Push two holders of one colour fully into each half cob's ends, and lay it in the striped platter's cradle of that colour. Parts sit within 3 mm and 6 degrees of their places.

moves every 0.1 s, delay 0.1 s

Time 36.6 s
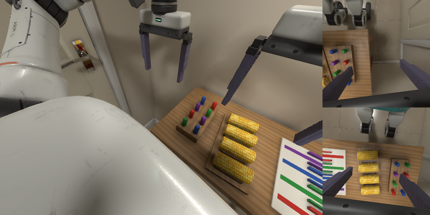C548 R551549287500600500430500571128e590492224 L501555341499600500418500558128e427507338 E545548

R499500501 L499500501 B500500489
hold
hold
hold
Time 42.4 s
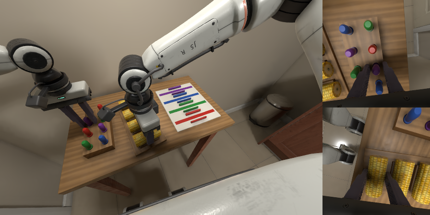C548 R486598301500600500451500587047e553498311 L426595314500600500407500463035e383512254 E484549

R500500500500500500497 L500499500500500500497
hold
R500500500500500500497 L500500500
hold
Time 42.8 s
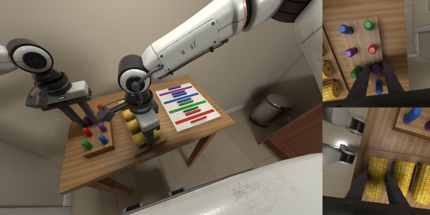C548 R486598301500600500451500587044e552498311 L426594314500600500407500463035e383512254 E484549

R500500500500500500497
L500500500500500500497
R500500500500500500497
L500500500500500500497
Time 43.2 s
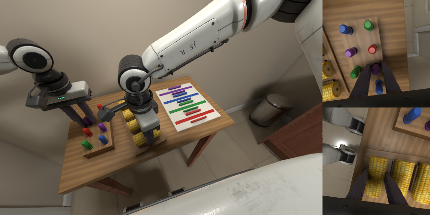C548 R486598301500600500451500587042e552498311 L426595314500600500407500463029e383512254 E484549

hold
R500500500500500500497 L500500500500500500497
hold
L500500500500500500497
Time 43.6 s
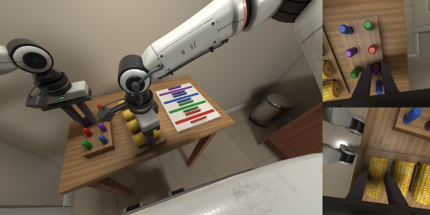C548 R486598301500600500451500587042e552498311 L426595314500600500407500463023e383512254 E484549

hold
L500500500500500500497
hold
L500500500500500500497
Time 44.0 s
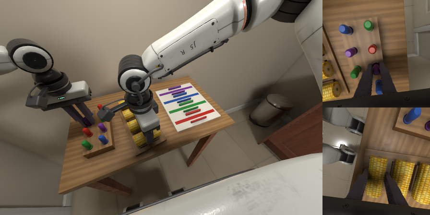C548 R486598301500600500451500587042e552498311 L426595314500600500407500463018e383512254 E484549

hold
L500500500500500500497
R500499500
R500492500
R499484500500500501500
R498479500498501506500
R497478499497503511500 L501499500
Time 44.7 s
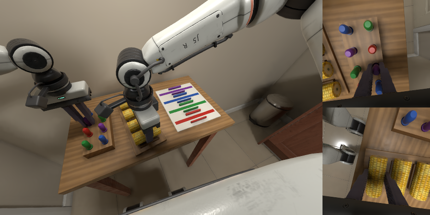C548 R486594301499600500452500587042e554497310 L426595314500600500407500463018e383512254 E484549

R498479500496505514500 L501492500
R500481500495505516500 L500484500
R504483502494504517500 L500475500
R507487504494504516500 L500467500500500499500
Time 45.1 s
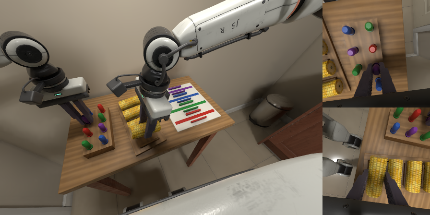C548 R485585301476597494458495591042e570497310 L427590314500600500407500463018e383511254 E484549

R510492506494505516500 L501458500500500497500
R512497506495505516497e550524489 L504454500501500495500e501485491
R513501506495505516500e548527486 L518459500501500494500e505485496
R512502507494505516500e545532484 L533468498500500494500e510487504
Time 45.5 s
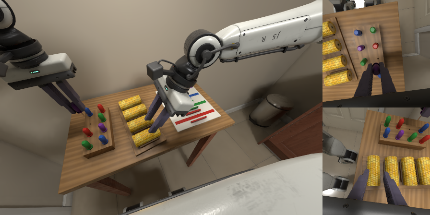C548 R490582303452587489466493594039e593507307 L428571314505600501407506463018e383506251 E484549

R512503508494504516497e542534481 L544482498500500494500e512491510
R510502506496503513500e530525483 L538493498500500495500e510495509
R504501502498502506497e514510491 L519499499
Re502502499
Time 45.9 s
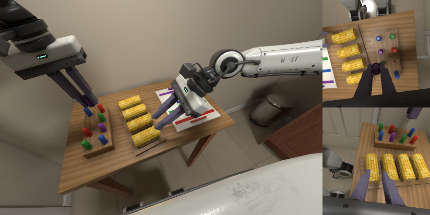C548 R494583306434574487473494596030e610520299 L444564313513599501408512463018e387501253 E484549

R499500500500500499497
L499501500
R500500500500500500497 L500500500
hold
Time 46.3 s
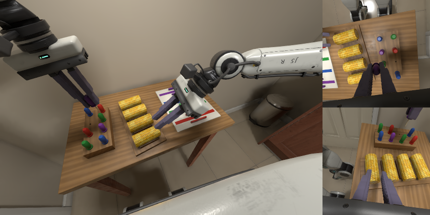C548 R494583306435575487473494596024e610520299 L444565313513599501408513463018e387501254 E484549

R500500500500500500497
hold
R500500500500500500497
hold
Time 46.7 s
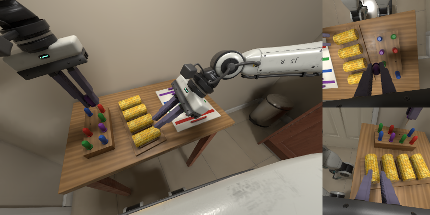C548 R494583306435574487473494596018e610520299 L444565313513599501408513463018e388501254 E484549

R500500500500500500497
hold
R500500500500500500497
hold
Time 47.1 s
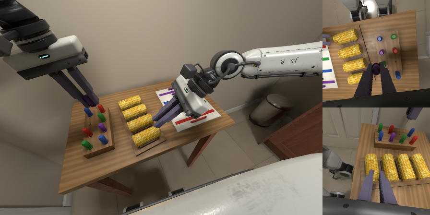C548 R494583306435574487473494596012e610520299 L444565313513599501408513463018e388501254 E484549

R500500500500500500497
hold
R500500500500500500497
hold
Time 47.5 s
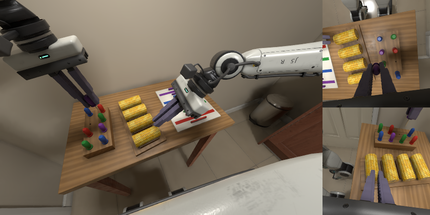C548 R494583306435574487473494596000e610520299 L444565313513599501408513463018e388501254 E484549

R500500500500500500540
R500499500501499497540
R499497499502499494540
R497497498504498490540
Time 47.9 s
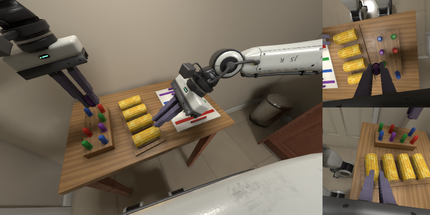C548 R494583306437576487472494596023e610520299 L444565313513599501408513463018e387501254 E484549

R495498497506497487522
R494500496506496484500
R493501496506495483500
R492501496506495483500
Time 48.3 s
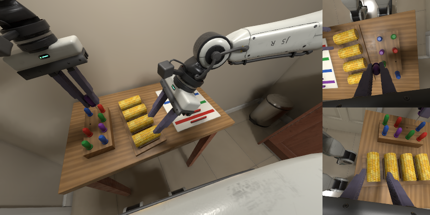C548 R492582305455589491466493594056e598510305 L444565313513599501408513463018e388501254 E484549

R493501495505495483500e452471507
R493501495505495483500
R493501496505495483500
R493501496504496484500
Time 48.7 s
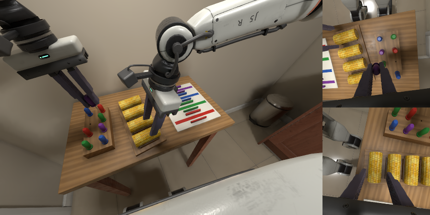C548 R489582303480598496457495590056e577498308 L444565313513599501408513463018e388501254 E484549

R494500496504496486500
R494500496503497490500
R494500497501498494500
R496500499
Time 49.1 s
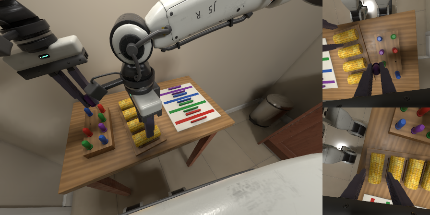C548 R486583301499600500452500588056e559492308 L444565313513599501408513463018e388501254 E484549

hold
hold
R500506499
R500512499
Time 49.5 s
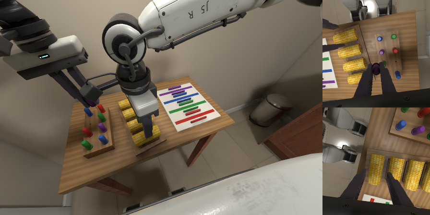C548 R485583301500600500452500588056e556492308 L444565313513599501408513463018e388501254 E484549

R501519500
R501524500
R500524500
R499520500
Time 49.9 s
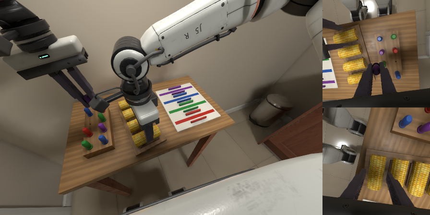C548 R485592301500600500452500588056e555496310 L444565313513599501408513463018e388501254 E484549

R500516500e494503501
R500512500e496501500
R500506500e498501501
Re500501501
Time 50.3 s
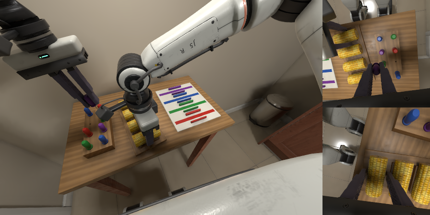C548 R485598301500600500452500588056e552498311 L444565313513599501408513463018e388501254 E484549

hold
R501500500500500500497
hold
hold
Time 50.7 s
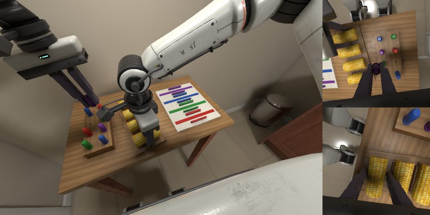C548 R485598301500600500452500588055e552498311 L444565313513599501408513463018e388501254 E484549

R500500500500500500497
hold
R500500500500500500497
hold
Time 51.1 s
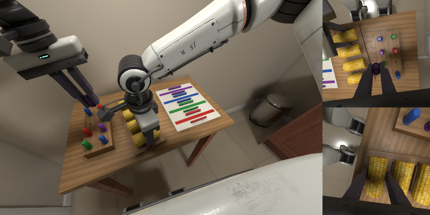C548 R485598301500600500452500588047e553498311 L444565313513599501408513463018e388501254 E484549

R500500500500500500497
hold
R500500500500500500497
hold
R500500500500500500497
hold
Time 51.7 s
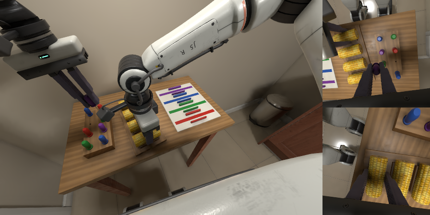C548 R485598301500600500452500588042e553498311 L444565313513599501408513463018e388501254 E484549

R500500500500500500497
R500499500
R500492500
R500483500500500501497
R502477502500501504500
R505475504499503508500
